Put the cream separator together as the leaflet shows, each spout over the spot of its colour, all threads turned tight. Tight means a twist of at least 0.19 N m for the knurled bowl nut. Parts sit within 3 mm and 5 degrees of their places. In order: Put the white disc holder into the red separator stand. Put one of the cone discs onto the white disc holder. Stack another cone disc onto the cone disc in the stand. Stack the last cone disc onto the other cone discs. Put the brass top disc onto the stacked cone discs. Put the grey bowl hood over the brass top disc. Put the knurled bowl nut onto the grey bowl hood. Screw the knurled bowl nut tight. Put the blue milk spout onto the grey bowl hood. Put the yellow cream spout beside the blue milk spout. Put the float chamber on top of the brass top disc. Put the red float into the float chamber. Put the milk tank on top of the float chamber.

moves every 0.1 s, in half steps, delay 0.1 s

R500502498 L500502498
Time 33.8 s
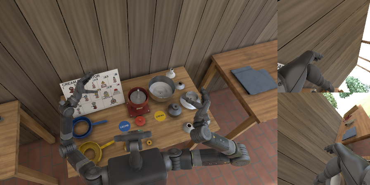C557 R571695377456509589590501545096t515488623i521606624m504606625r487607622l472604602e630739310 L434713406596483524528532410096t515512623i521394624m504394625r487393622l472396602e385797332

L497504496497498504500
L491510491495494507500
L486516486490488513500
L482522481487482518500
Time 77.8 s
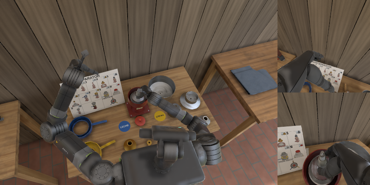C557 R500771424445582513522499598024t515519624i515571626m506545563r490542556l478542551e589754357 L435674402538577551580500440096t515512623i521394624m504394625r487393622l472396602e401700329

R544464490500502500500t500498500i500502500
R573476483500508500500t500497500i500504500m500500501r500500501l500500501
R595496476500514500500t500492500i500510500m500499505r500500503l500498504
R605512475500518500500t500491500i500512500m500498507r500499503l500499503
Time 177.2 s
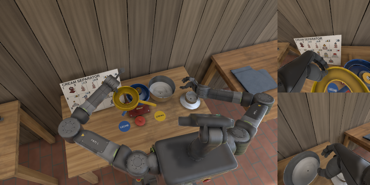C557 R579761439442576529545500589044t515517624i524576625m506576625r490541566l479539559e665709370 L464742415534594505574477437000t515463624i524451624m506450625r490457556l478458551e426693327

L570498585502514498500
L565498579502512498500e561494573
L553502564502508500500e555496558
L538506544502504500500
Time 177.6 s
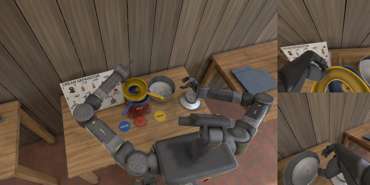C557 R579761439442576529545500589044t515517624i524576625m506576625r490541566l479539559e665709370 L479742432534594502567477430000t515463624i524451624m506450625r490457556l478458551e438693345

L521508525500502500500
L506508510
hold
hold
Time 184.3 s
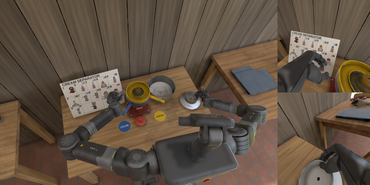C557 R619807447456577546581513557001t515537625i524553626m506553626r490541566l479539560e665726362 L467761412538577551580500440020t515471624i524436625m506436625r490459566l479461559e421709312

Rt502519492i498492496m499492494r500500497l500501498
Rt504530485i496487493m498486491l501500497
Rt505532483i496486492m498484490r500500497l501501497
Ri496485493r500500497l501501498
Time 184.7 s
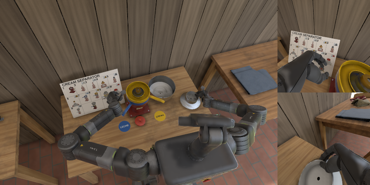C557 R620807447456577546581513557000t515540624i523551625m507553625r490541564l479539558e665726362 L467761412538577551580500440020t515471624i524436625m506436625r490459566l479461559e421709312

Ri498485493m496484491l501500498
Ri499484493r500500497l500500498
Rl500500498
R500490498t505531484r499500497l500500498
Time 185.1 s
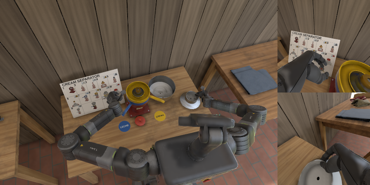C557 R619807447456577546581512557000t515540624i521552625m506552624r491540561l479540555e665726362 L467761412538577551580500440020t515471624i524436625m506436625r490459566l479461559e421709312

R500470498i494488494l500501498
R500442500500498500500r500501497l500501498
R500420500500494500500
R494402500500490500500
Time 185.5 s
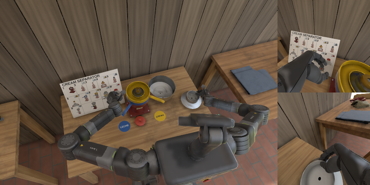C557 R620799447455577546581512558000t514540624i523550625m506553625r490541557l479541552e669721360 L467761412538577551580500440020t515471624i524436625m506436625r490459566l479461559e421709312

R484392499500488500500i497486493m498483490r499501499l500501499e528444491
R472390497500486500500e522446495
R462394498500484502500
R450400496500484502500
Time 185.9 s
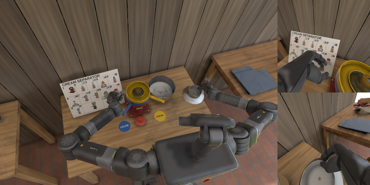C557 R615776446452577542575512565000t513540624i523550625m507553625r490542556l478542551e674711359 L467761412538577551580500440020t515471624i524436625m506436625r490459566l479461559e421709312

R438406495500484500500
R426414493500482500500
R418420494500480500500
R414426494498480500500t507531484i497487494r500501500
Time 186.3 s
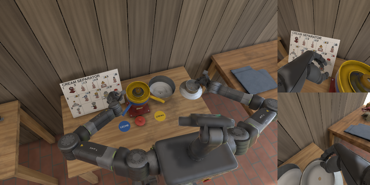C557 R602757445447577536567512574000t513540624i523550624m507553625r490542556l478542551e672707363 L467761412538577551580500440020t515471624i524436625m506436625r490459566l479461559e421709312

R410430494498480502500e470488541
R408432492500480502500e462488546
R408434492500480500500e458486548
R404438492500480500500e448488552
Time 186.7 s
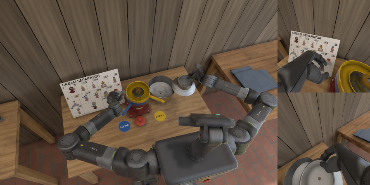C557 R583742444442577527555512582000t514540624i524550625m507553625r490543556l478542551e664705372 L467761412538577551580500440020t515471624i524436625m506436625r490459566l479461559e421709312

R400444492500480500500e444490552
R396456492500480502500e438494551
R394466493500480502500e428492551
R390478491500480502500
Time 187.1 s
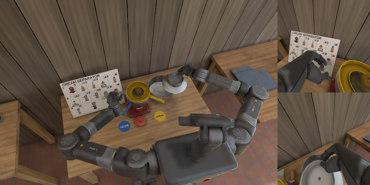C557 R564733442439577520545512589000t514540624i524550625m507553625r490543556l478542551e655704380 L467761412538577551580500440020t515471624i524436625m506436625r490459566l479461559e421709312

R389492489500482500500
R387500489500484500500
R388508491500484500500t508532483m498482489e413506534
R390516491500484502500e413504528
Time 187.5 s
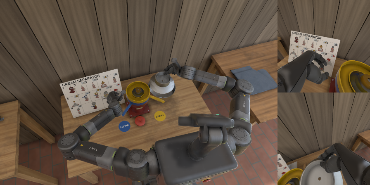C557 R541730440437577511532513594000t514540624i524550625m507553625r490543556l478542551e638704390 L467761412538577551580500440020t515471624i524436625m506436625r490459566l479461559e421709312

R389520489500484502500e413508522
R393522489500486500500e409508518
R401520490502488500500e414508512
R420520491502492502500e428510505
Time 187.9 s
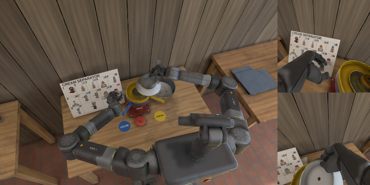C557 R517734438436577504521513597000t514540624i524551625m506552625r490543556l478542551e619705395 L467761412538577551580500440020t515471624i524436625m506436625r490459566l479461559e421709312

R444520492500496502500
R468516495
R488508497
hold
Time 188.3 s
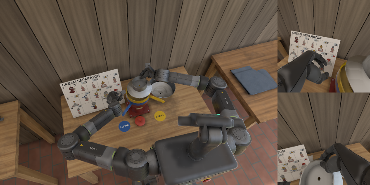C557 R504738437436577502517513598000t514540624i524551625m506552625r490543556l478542551e607707395 L467761412539577551580500440020t515471624i524436625m506436625r490459566l479461559e421709312

hold
hold
R502500500
hold
R502506498
